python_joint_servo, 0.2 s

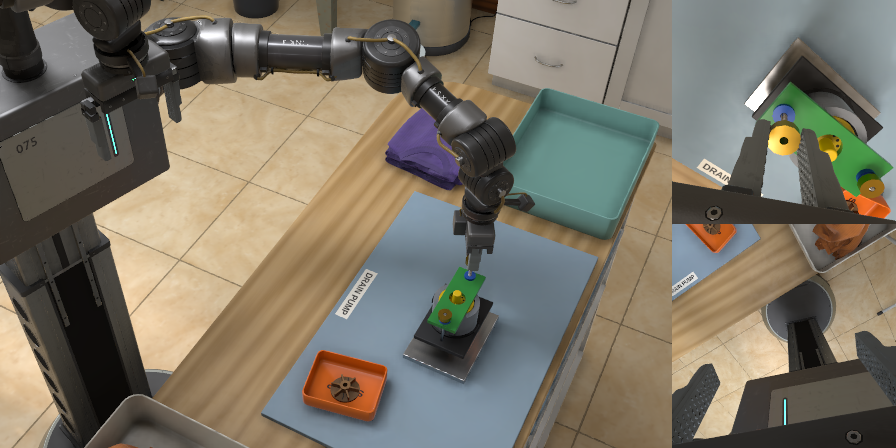R joints 159 -2 -99 95 -64 67 -162, 315 38 1473, 0 0 -100, 0 -100 0, 110. L joints 93 48 -113 61 -73 12 148, 573 530 1034, 0 0 -100, 70 -71 0, 23. Torso joints 889. Base. Camera 1213 -419 2281, -51 47 -72, 69 73 -1
right.servo_j([2.769, -0.034, -1.728, 1.663, -1.115, 1.165, -2.820])
right.gripper.move(0.110)
left.servo_j([1.628, 0.843, -1.969, 1.058, -1.279, 0.206, 2.586])
left.gripper.move(0.023)
torso.move(0.889)
base.move(0.000, 0.000, 0.000)

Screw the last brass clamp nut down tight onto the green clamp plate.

right.servo_j([2.767, -0.031, -1.726, 1.666, -1.115, 1.163, -2.818])
left.servo_j([1.598, 0.838, -1.962, 1.049, -1.258, 0.197, 2.596])
left.gripper.move(0.019)
